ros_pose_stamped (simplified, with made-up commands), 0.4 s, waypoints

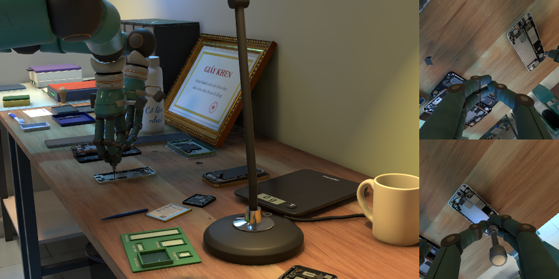R 516 -89 58, 0 0 -100, -71 -70 0, 3, tips 0 -9 145, 12 9 146, -12 13 145. L 580 46 55, -29 -12 -95, -70 -65 29, 0, tips 0 6 145, 12 -4 146, -12 -3 146. Base. Camera 172 -1256 391, 43 87 -25, 90 -45 -2
right_pose: {position: {x: 0.5159, y: -0.0886, z: 0.0580}, orientation: {x: -0.923, y: 0.385, z: -0.002, w: 0.001}}
right_gripper: {position: 0.0030}
right_thumb: {thumb_x: 0.0000, thumb_y: -0.0092, thumb_z: 0.1448}
right_index: {index_x: 0.0115, index_y: 0.0087, index_z: 0.1456}
right_middle: {middle_x: -0.0115, middle_y: 0.0130, middle_z: 0.1453}
left_pose: {position: {x: 0.5801, y: 0.0456, z: 0.0547}, orientation: {x: 0.903, y: -0.400, z: -0.108, w: 0.112}}
left_gripper: {position: 0.0000}
left_thumb: {thumb_x: 0.0000, thumb_y: 0.0057, thumb_z: 0.1451}
left_index: {index_x: 0.0115, index_y: -0.0039, index_z: 0.1462}
left_middle: {middle_x: -0.0115, middle_y: -0.0032, middle_z: 0.1463}
base: {forward: 0.0000, left: 0.0000, turn_left: 0.000}

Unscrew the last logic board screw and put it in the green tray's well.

right_pose: {position: {x: 0.5159, y: -0.0886, z: 0.0603}, orientation: {x: -0.923, y: 0.385, z: -0.002, w: 0.000}}
right_gripper: {position: 0.0000}
right_thumb: {thumb_x: 0.0000, thumb_y: 0.0105, thumb_z: 0.1340}
right_index: {index_x: 0.0115, index_y: -0.0020, index_z: 0.1408}
right_middle: {middle_x: -0.0115, middle_y: -0.0099, middle_z: 0.1344}
left_pose: {position: {x: 0.5803, y: 0.0456, z: 0.0545}, orientation: {x: 0.903, y: -0.400, z: -0.109, w: 0.112}}
left_thumb: {thumb_x: 0.0000, thumb_y: 0.0039, thumb_z: 0.1444}
left_index: {index_x: 0.0115, index_y: -0.0024, index_z: 0.1454}
left_middle: {middle_x: -0.0115, middle_y: -0.0016, middle_z: 0.1459}
base: {forward: 0.0002, left: 0.0000, turn_left: 0.000}
